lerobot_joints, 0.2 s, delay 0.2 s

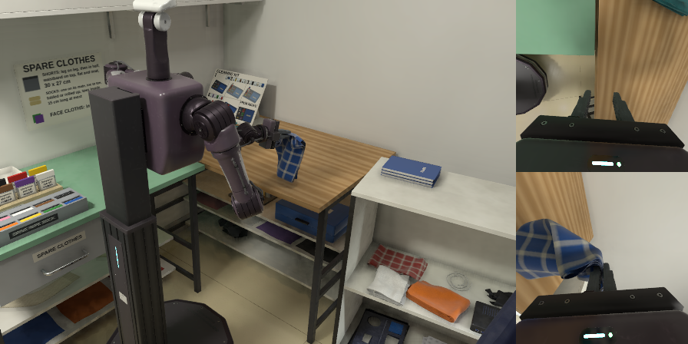R joints 14 15 -51 118 71 -40 -106, 564 -119 1052, 96 -17 -21, 21 -3 98, 5. L joints 88 69 -92 130 -75 -25 58, 447 243 970, 42 0 -91, 91 0 42, 41. Torso joints 749. Base. Camera -735 -1106 1661, 68 59 -43, 67 -75 2
{"right_j1.pos": 13.7, "right_j2.pos": 14.7, "right_j3.pos": -50.9, "right_j4.pos": 117.7, "right_j5.pos": 71.3, "right_j6.pos": -40.2, "right_j7.pos": -106.0, "right_grip.pos": 4, "left_j1.pos": 88.1, "left_j2.pos": 69.2, "left_j3.pos": -91.5, "left_j4.pos": 130.4, "left_j5.pos": -75.0, "left_j6.pos": -24.6, "left_j7.pos": 58.3, "left_grip.pos": 37, "t1.pos": 749.0, "forward.pos": 0.0, "left.pos": 0.0, "turn_left.pos": 0.0}

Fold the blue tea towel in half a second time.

{"right_j1.pos": 13.7, "right_j2.pos": 14.7, "right_j3.pos": -50.9, "right_j4.pos": 117.8, "right_j5.pos": 71.3, "right_j6.pos": -40.2, "right_j7.pos": -106.0, "right_grip.pos": 4, "left_j1.pos": 88.1, "left_j2.pos": 69.1, "left_j3.pos": -91.5, "left_j4.pos": 130.4, "left_j5.pos": -75.0, "left_j6.pos": -24.6, "left_j7.pos": 58.3, "left_grip.pos": 37, "t1.pos": 749.1, "forward.pos": -0.2, "left.pos": -0.3, "turn_left.pos": 0.0}
